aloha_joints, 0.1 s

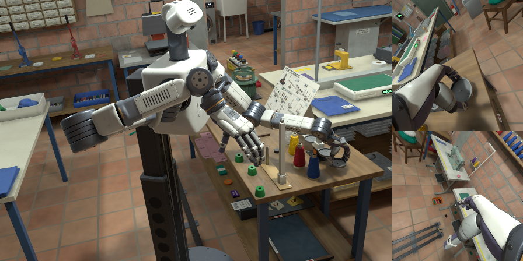R joints 65 110 -39 135 -92 79 -132, 359 -420 475, 0 -1 -100, 96 -29 0, 96, tips 15 -12 123, 21 106 124, 4 106 125, -13 107 122, -28 104 102. L joints 33 15 -30 68 -7 -79 69, 650 268 63, -1 2 -100, -70 -71 -1, 66, tips 15 -6 124, 24 -86 126, 6 -87 125, -10 -43 56, -22 -42 51. Torso joints 830. Base. Camera 549 -1262 976, -31 84 -44, 95 30 -10
[0.577, 0.268, -0.526, 1.195, -0.126, -1.371, 1.201, 0.68, 0.015, -0.006, 0.124, 0.024, -0.086, 0.126, 0.006, -0.087, 0.125, -0.010, -0.043, 0.056, -0.022, -0.042, 0.051, 1.141, 1.918, -0.674, 2.349, -1.597, 1.371, -2.304, 1.00, 0.015, -0.012, 0.123, 0.021, 0.106, 0.124, 0.004, 0.106, 0.125, -0.013, 0.107, 0.122, -0.028, 0.104, 0.102, 0.830, 0.000, 0.000, 0.000]

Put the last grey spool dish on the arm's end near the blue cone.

[0.579, 0.272, -0.522, 1.218, -0.122, -1.392, 1.192, 0.74, 0.015, -0.002, 0.124, 0.024, -0.090, 0.126, 0.006, -0.091, 0.125, -0.011, -0.042, 0.056, -0.022, -0.041, 0.052, 1.141, 1.918, -0.674, 2.350, -1.597, 1.371, -2.304, 1.00, 0.015, -0.012, 0.123, 0.021, 0.106, 0.124, 0.004, 0.106, 0.125, -0.013, 0.107, 0.122, -0.028, 0.104, 0.102, 0.830, 0.000, 0.000, 0.000]
